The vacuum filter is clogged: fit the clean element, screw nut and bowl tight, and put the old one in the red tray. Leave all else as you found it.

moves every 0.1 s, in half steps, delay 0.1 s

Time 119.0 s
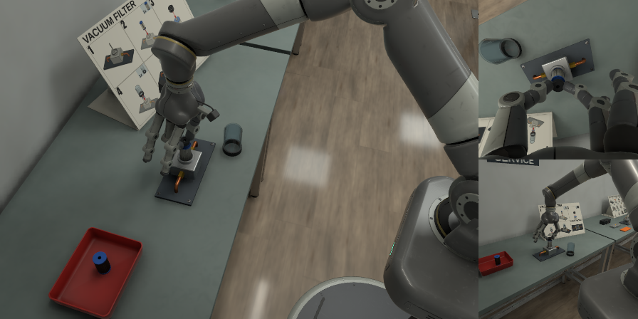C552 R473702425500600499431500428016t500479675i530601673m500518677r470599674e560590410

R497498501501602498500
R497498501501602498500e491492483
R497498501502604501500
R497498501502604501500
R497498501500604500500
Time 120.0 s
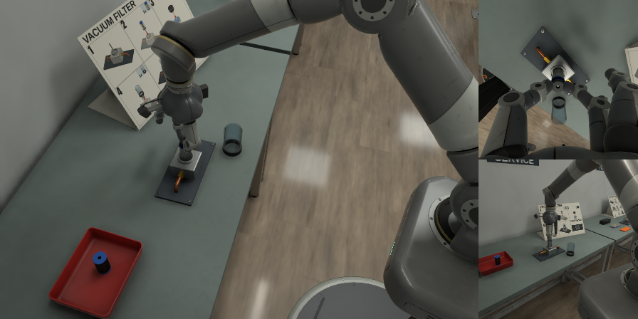C552 R473702426500600500462500592016t500479675i530594676m500518677r470595676e554585399

R499498502500604500500
R501498503502604501500
R502498501502602501500e489494475
R502498501500604500500
R502498501500604500500
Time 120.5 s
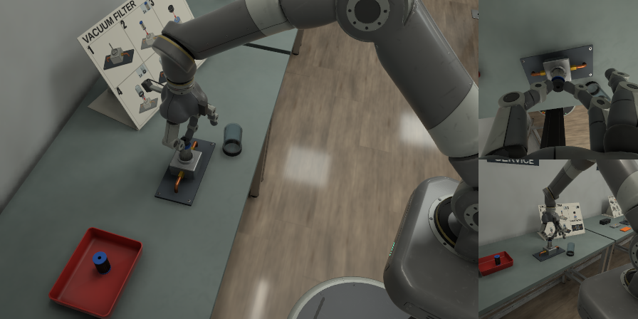C552 R473702425500600500557500582016t500479675i530594676m500518677r470595676e551582391

R502498501500604500500
R500498500500604500500
R500498500500604500500e486498476
R500498500500604500500
R501498498500602500500
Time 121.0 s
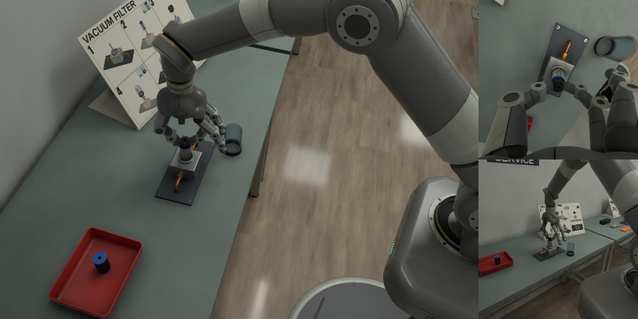C552 R473702425500600500600500496016t500479675i530594676m500518677r470595676e547582384

R501498498500590500500
R501498498500550500500
R500498500500514500500
hold
hold
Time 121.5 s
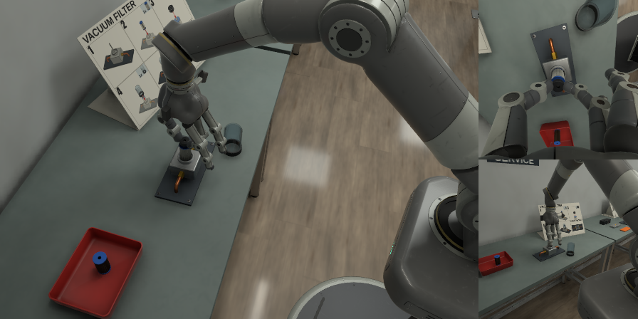C552 R473702425500600500585500447016t500479675i530594676m500518677r470595676e544582379

Rt500520492m500470486
Rt500505499m500492498
R501498498502494501500t500499500m500501500
R500498500502482501500t500498500m500502500
R502500501500450500500t500497499m500503499
R502500501500416500500e516500529
R502500501500398500500t500498500
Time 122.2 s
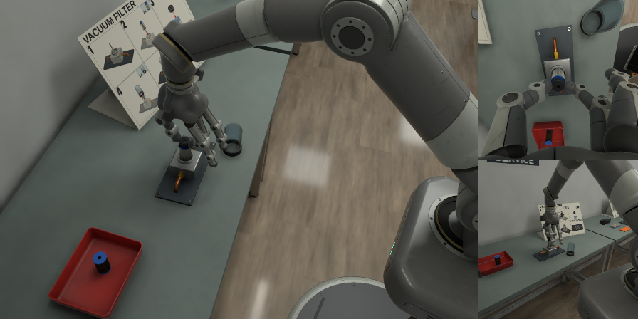C552 R473702425500600500593500464022t500476675i530594676m500521677r470595676e545582380

R500500500500396500500t500499500m500501500
R500500500500396500500
R499500502500398500500i500507497m500501501r500507497
R499500502500398500500t500499500i500516491m500502501r500518490e516504534
R499500502498398499500t500498501i500517491m500503501r500520488
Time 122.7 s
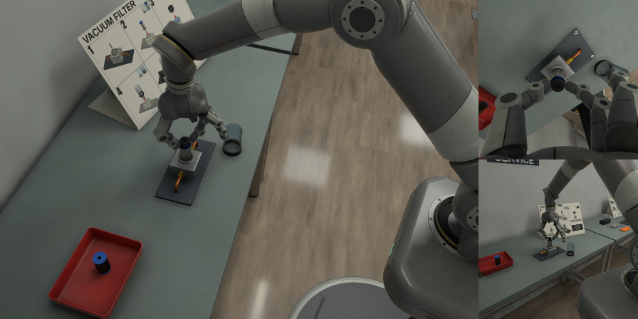C552 R473702426500600501581500558026t500474675i530596676m500523677r470596675e549582387

R499498502498398499500i500516490r500516489
R500500500500398500500i500513491r500513491
R501500498500398500500i500511491r500509493
R501500498500396500500t500499500i500508493r500506495
R497500501498396499500i500505496e515512531
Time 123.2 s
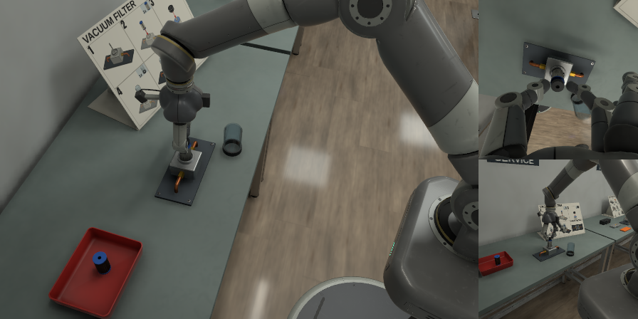C552 R473702426500600501497499600030t500472676i530619661m500526678r470622660e553583395

R498500499498398499500
R500500500500398500500r500501499
R501500498500398500500
R499500497498398499500
R498500499498398499500
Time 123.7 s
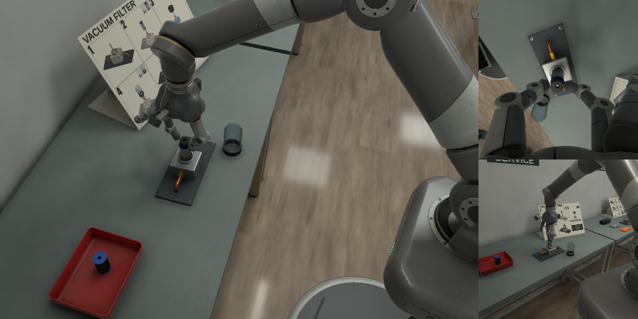C552 R472702425500600500414500551031t500472676i530625657m500526678r470624657e556586402

R500500500500398500500e513514526
R501500498500398500500
R503500499500398500500
R500500500500398500500
R501500498500398500500
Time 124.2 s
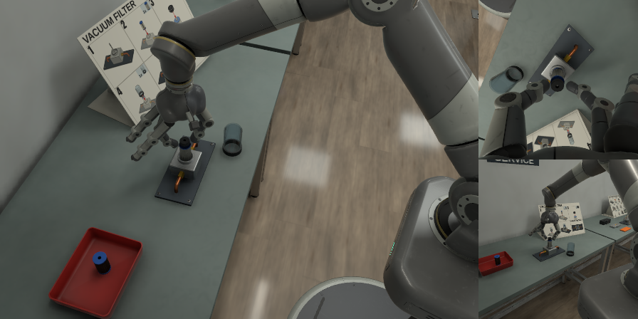C552 R472702425500600500410500457031t500471676i530624657m500526678r470625657e559589408

R500500500500398500500
R500500500500400500500e509514521
R500500500500400500500
R503502499500402500500
R501500498500402500500
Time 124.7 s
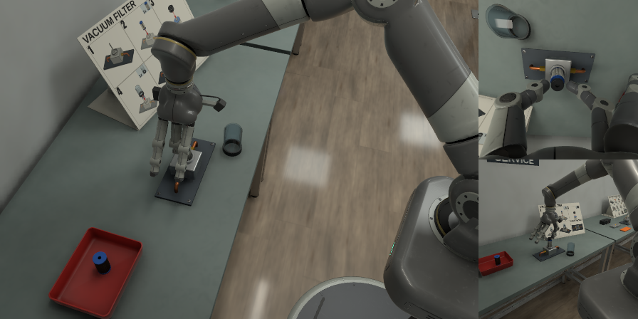C552 R472702425500600500485500401031t500471676i530624657m500526678r470625657e562592413

R500498500500404500500
R502500501500404500500e507514516
R502500501500432500500
R499500502500472500500
hold
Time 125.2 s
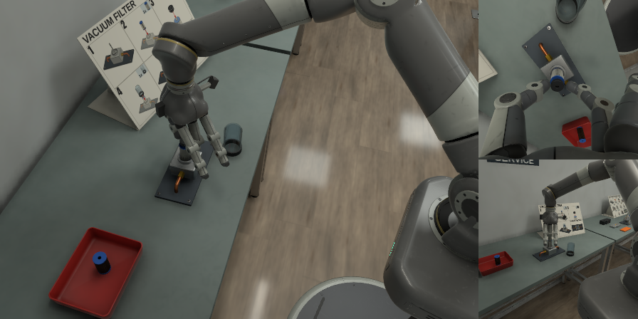C552 R473702425500600500565500424031t500471676i530624657m500526678r470625657e564595416

hold
Rt500502500m500499500
Rt500505500m500496500
hold
Rt500505500m500496500
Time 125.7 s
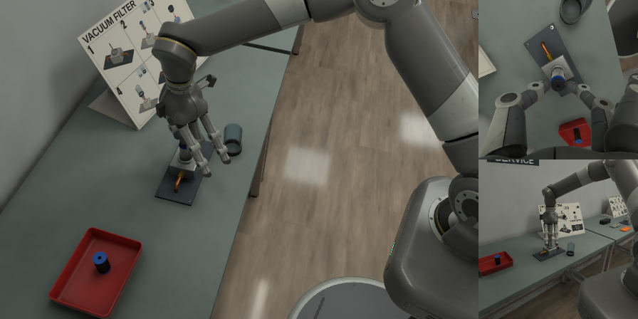C552 R473702425500600500566500425026t500474676i530624657m500524678r470625657e564595416

Rt500502500m500496500
Rt500499500m500496500
Rt500508497i500499501m500489496r500498502
Rt500521492i500495505m500472487r500494505
R500500500500502500500t500532485i500493506m500458476r500493506
R500498500500530500500t500531485i500492507m500457475r500492506
R501498498500570500500t500526488i500490507m500463481r500492506
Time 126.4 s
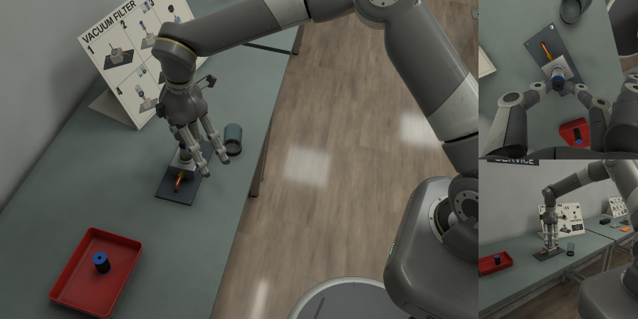C552 R473702425500600500566500425018t500478675i530620661m500519677r470620661e563595416

R503498499500594500500t500527488i500493505m500463480r500492506
R503498499500600500500t500530485i500494504m500459476r500492505e495490488
R501498498500600500500t500531484i500493505m500457474r500492505
R501498498500600500500r500492505
R501498498500600500500t500531485i500497502m500457475r500492505
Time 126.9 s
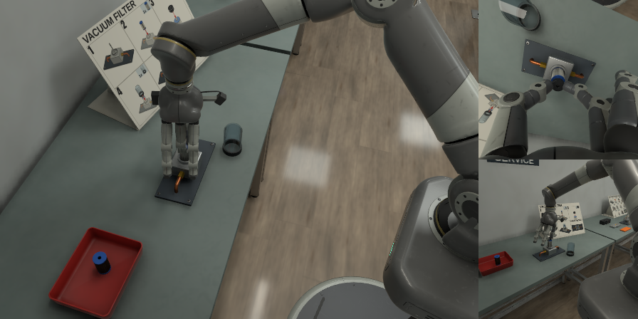C552 R472702425500600500490500400016t500478675i530608670m500518677r470608669e562593413

R501498498500600500500i500502499r500492504e492490486
R499498497500602500500r500493503
R499498497500602500500
R499498497500602500500r500497502
R499498497500604500500e491490483
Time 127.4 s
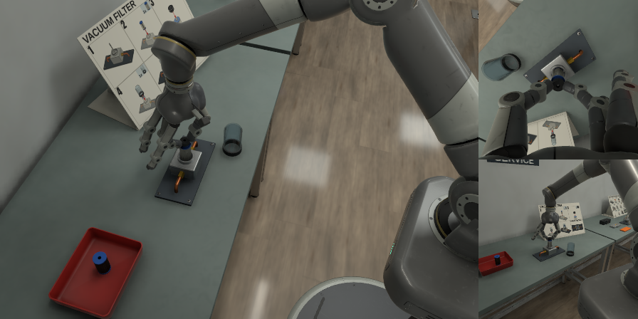C552 R472702426500600500413500451016t500479675i530607671m500518677r470597675e560589408

R498498499500604500500
R498498499500604500500
R498498499500604500500
R498498499500604500500
R498498499500604500500
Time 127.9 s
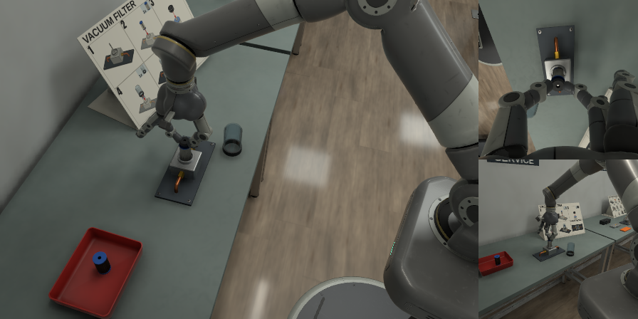C552 R473702426500600500412500547016t500479675i530608670m500518677r470595677e557586403

R498498499500604500500e488492480
R497498501500604500500
R497498501500604500500
R497498501502604501500
R497498501502604501500
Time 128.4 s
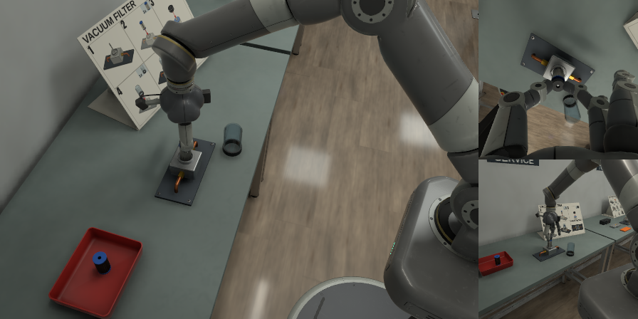C552 R473702426500600499491501600016t500479675i530608670m500518677r470595677e553584396

R499498502500604500500e488496477
R499498502500604500500
R499498502500604500500
R500498500500604500500
R500498500500604500500e487496474
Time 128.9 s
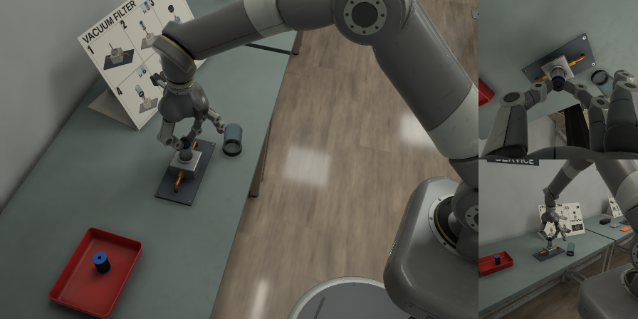C552 R473702425500600500579500561016t500479675i530608670m500518677r470595677e549582389

R500498500502604501500
R500498500502604501500
R500498500500604500500
R500498500500588500500e488502480
R502498501500546500500
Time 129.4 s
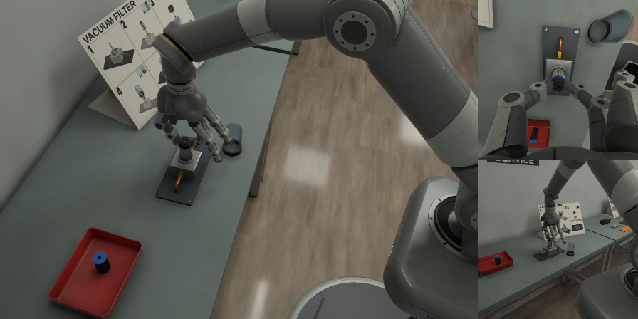C552 R473702425500600500594500467016t500479675i530608670m500518677r470595677e545582380

hold
hold
Rt500526488m500462480
Rt500511496m500483494
R502498501500494500500t500499500m500500501
R502498501500482500500t500498500m500501500
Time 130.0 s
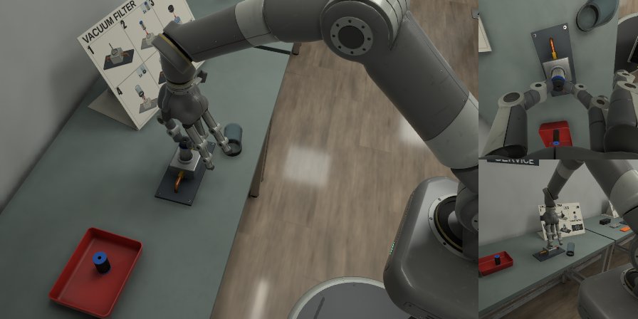C552 R473702425500600500586500448017t500478675i530608670m500519677r470595677e544582380

R502500501500446500500t500498499m500503499
R502500501500410500500t500497499m500503499
R502500501500396500500
R500500500500392500500
R498500499500392500500i500501499m500501500r500502499e520502534
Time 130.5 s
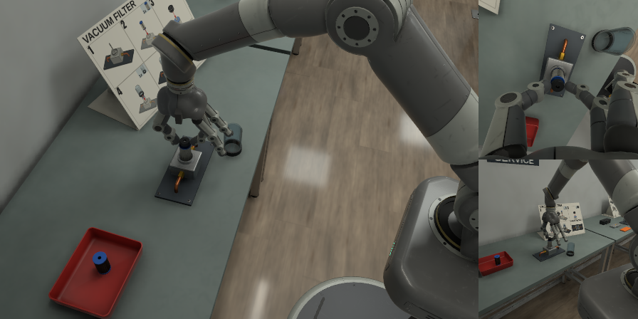C552 R473702426500600500600500505025t500474675i530608670m500523677r470595677e547582384

R499500502500392500500t500499501i500509494m500502501r500515491
R501500503499392502500t500499501i500510493m500503501r500517490
R500500500497392501500t500499501i500511491r500516490
R498500499500394500500i500509492r500515490
R497500501500394500500t500499500i500507494r500512491
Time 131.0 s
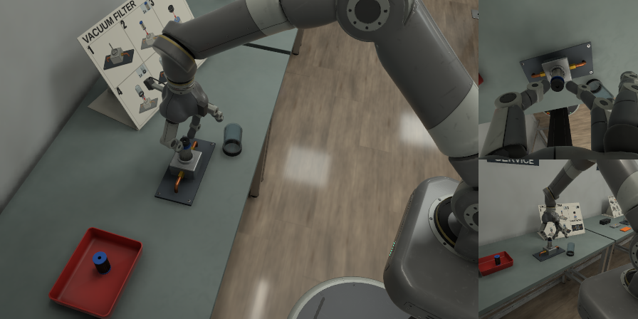C552 R473702426500600500546500589030t500472675i530617663m500525678r470611667e551583392

R500500500500394500500i500505496r500509493
R500500500500396500500e515510531
R500500500498398499500r500504496
R500500500498398499500r500502498
R498500499500398500500r500502498
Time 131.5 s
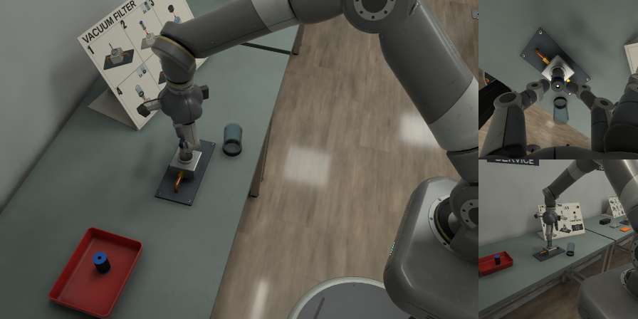C552 R473702426500600500449500586031t500472676i530625657m500526678r470623658e555585400

R499500497500398500500
R500500500500398500500
R500500500500398500500e513512526
R501500498500398500500
R501500498500398500500
